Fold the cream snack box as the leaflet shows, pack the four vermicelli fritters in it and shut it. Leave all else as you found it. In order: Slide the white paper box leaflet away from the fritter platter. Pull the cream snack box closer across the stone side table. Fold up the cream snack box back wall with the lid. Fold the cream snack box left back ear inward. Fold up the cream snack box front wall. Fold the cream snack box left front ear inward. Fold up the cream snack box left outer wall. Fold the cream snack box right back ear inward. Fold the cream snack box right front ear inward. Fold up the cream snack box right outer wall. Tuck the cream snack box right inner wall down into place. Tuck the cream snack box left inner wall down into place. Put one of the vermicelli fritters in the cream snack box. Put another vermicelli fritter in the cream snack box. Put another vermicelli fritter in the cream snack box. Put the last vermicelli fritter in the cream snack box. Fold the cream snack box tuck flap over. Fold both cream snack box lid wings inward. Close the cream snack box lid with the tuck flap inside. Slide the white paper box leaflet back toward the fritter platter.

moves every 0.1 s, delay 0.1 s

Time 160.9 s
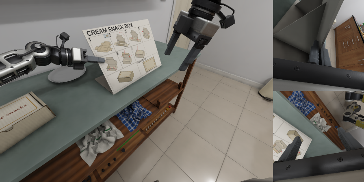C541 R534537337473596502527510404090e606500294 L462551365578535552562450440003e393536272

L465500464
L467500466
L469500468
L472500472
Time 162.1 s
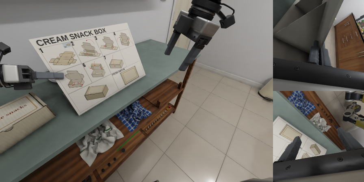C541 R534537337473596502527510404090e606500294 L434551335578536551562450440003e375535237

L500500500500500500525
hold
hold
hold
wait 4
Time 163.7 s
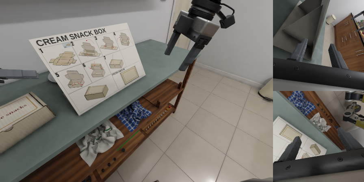C541 R534537337473596502527510404090e606500295 L419542325578536552563450440066e373532226

L472463474
L482476483
hold
L500500501
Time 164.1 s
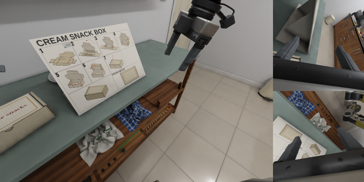C541 R534537337473596503527510404090e606500295 L409530316578536552563450440090e373528218

hold
hold
hold
hold
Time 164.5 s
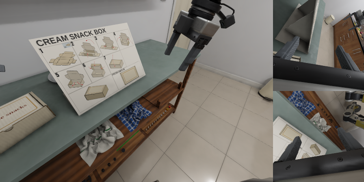C541 R534537337473596502527510404090e606500295 L409530316578536552563450440090e373528218

hold
hold
hold
hold
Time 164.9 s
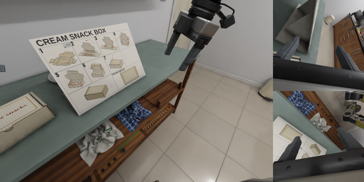C541 R534537337473596502527510404090e606500295 L409530316578536552563450440090e373528218

done
